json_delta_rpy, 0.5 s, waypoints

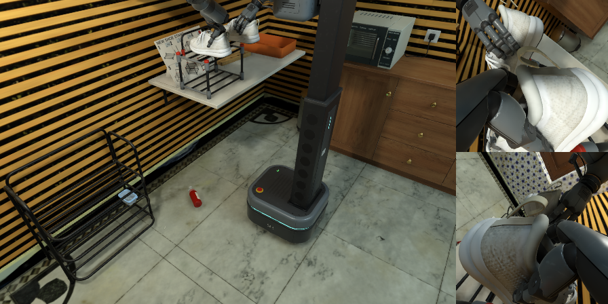R 458 -147 1140, 40 1 -92, -1 100 1, 72, tips 17 6 125, 28 95 126, 6 93 126, -17 93 121. L 493 77 1121, 39 -1 -92, 1 100 0, 70, tips 17 4 124, 27 -83 125, 6 -81 125, -15 -79 121. Base. Camera -564 1364 1642, 49 -63 -60, -80 -60 -2

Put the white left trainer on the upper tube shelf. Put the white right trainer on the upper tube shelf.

{"right": {"position": {"x": -1.1, "y": 0.0, "z": 1.4}, "rotation": {"roll": -0.2, "pitch": 0.0, "yaw": -0.6}, "grip": 0.59, "thumb": {"thumb_x": 1.6, "thumb_y": 31.8, "thumb_z": -3.2}, "index": {"index_x": 3.0, "index_y": -5.1, "index_z": 1.0}, "middle": {"middle_x": -2.0, "middle_y": -18.0, "middle_z": -1.1}, "ring": {"ring_x": 0.1, "ring_y": 0.3, "ring_z": 0.0}}, "left": {"position": {"x": 69.1, "y": -48.8, "z": -22.3}, "rotation": {"roll": -0.1, "pitch": -0.7, "yaw": 1.7}, "grip": 0.57, "thumb": {"thumb_x": 1.1, "thumb_y": -37.6, "thumb_z": 0.9}, "index": {"index_x": -2.0, "index_y": 24.1, "index_z": -4.1}, "middle": {"middle_x": 0.0, "middle_y": 11.9, "middle_z": -2.4}, "ring": {"ring_x": -0.1, "ring_y": 4.1, "ring_z": -0.1}}, "base": {"forward": 0.0, "left": 0.0, "turn_left": 0.1}}
